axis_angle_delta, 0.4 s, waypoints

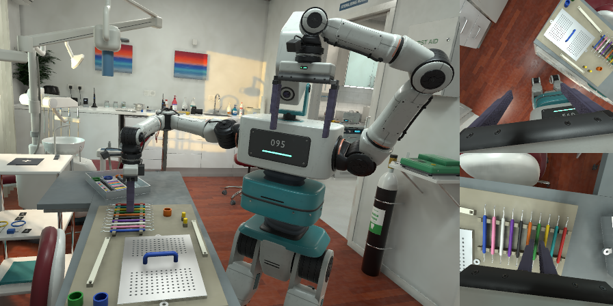R 331 -452 39, 0 0 -100, -70 -71 0, 14. L 287 103 400, 0 0 -100, 0 -100 0, 128. Base. Camera 1075 347 497, -85 -48 -21, -50 86 9

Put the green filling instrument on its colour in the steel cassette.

right position: 0.0 0.0 -1.0; rotation: -0.55 -0.84 0.01 0.5
left position: 0.0 0.0 0.0
base: 0.0 0.0 0.0
